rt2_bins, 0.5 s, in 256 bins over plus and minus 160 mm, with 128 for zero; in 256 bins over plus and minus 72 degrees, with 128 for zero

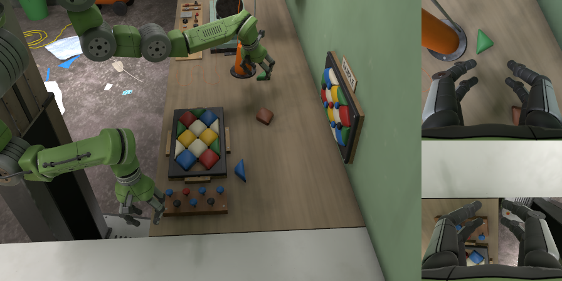R 320 -195 871, 10 0 -100, -98 -16 -10, 34, tips 18 -25 146, 18 25 147, -18 25 147, -18 -25 147. L 560 522 865, 21 33 -92, 91 -41 6, 54, tips 18 35 147, 18 -35 147, -18 -35 147, -18 35 147. Base. Camera 643 -774 1704, -17 72 -68, 98 17 -6

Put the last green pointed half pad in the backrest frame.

0 128 129 128 128 128 128 186 128 128 128 128 128 128 128 128 128 128 128 128 146 191 117 139 129 118 145 128 128 128 128 128 128 128 128 128 128 128 128 128 128 128
